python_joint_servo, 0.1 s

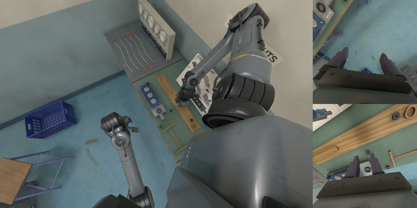R joints -2 91 -63 131 -27 -38 67, 154 -387 950, 6 -2 -100, -65 76 -6, 33. L joints 14 -7 -44 99 12 -115 34, 388 -53 1056, 0 0 -100, 0 100 0, 94. Torso joints 619. Base. Camera 183 -50 1726, 15 -31 -94, -91 -42 0
right.servo_j([-0.037, 1.581, -1.101, 2.280, -0.477, -0.666, 1.163])
right.gripper.move(0.033)
left.servo_j([0.245, -0.124, -0.776, 1.734, 0.204, -2.003, 0.595])
left.gripper.move(0.094)
torso.move(0.619)
base.move(0.000, 0.000, 0.000)

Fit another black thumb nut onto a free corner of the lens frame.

right.servo_j([-0.065, 1.617, -1.124, 2.307, -0.473, -0.632, 1.138])
